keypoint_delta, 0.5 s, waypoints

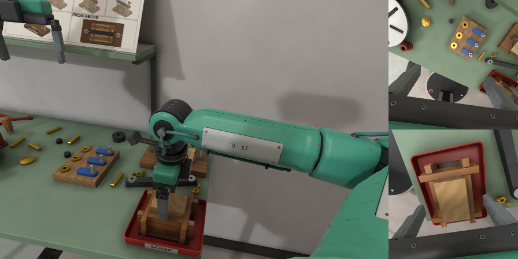R -23 394 347, 1 100 0, 15 0 99, 100. L -377 129 509, 0 100 0, 99 0 17, 110. Camera 503, 5 50 86, 100 -10 0

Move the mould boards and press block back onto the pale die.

R502559499498499501500500500
